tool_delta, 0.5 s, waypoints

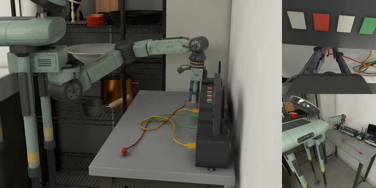R 233 494 1679, -6 100 3, -11 3 -99, 20. Base. Camera 1426, 0 27 96, 100 1 0

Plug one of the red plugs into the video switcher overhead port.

R502500502500514500480 B500500500
